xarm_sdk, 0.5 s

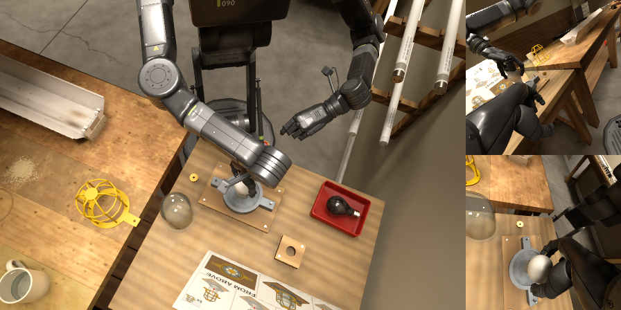R 519 -60 118, 25 7 -97, -93 -27 -26, 63, tips 15 8 124, 23 86 125, 6 86 125, -10 40 66, -21 40 59. L 347 122 59, -6 -35 -94, -36 88 -31, 27, tips 15 -18 124, 16 -76 125, 6 -44 74, -10 -40 66, -22 -39 60. Base. Camera 789 -173 947, -39 10 -91, 16 99 4
right.set_servo_cartesian([518.9, -59.7, 117.5, -165.0, 0.0, -73.5])
right.set_gripper_position(558)
right.move_thumb(14.7, 7.6, 124.4)
right.move_index(23.5, 85.6, 125.4)
right.move_middle(6.3, 85.6, 125.1)
right.move_ring(-9.7, 40.0, 65.8)
right.move_little(-21.0, 39.6, 59.2)
left.set_servo_cartesian([346.5, 122.1, 58.5, -161.8, -10.1, -161.0])
left.set_gripper_position(241)
left.move_thumb(15.2, -17.5, 124.2)
left.move_index(15.5, -75.8, 125.5)
left.move_middle(6.3, -43.6, 74.1)
left.move_ring(-9.9, -40.0, 66.1)
left.move_little(-21.5, -38.8, 59.7)
base.move(0.0, 0.0, 0.0)

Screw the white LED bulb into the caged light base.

right.set_servo_cartesian([519.6, -59.5, 117.2, -165.0, 0.1, -73.4])
right.set_gripper_position(474)
right.move_thumb(14.7, 12.6, 124.4)
right.move_index(23.5, 80.6, 125.4)
right.move_middle(6.3, 80.6, 125.1)
right.move_ring(-9.8, 40.0, 65.6)
right.move_little(-20.8, 39.6, 59.3)
left.set_servo_cartesian([346.7, 122.2, 58.5, -161.9, -10.0, -161.0])
left.set_gripper_position(243)
left.move_index(15.9, -75.7, 125.4)
left.move_middle(6.3, -44.0, 74.2)
left.move_ring(-10.0, -40.1, 66.2)
left.move_little(-21.0, -38.8, 59.1)
